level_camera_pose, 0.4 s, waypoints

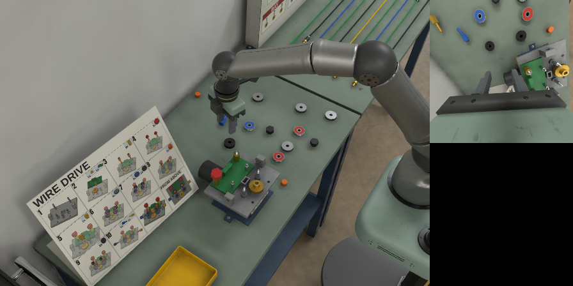R 22 1078 945, 0 100 0, 60 0 -80, 45. Base. Camera 1249, -1 78 63, 100 1 0
R506769486500600500560500420045 B500500500

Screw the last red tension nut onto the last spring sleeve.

R510774512500600500587500450045
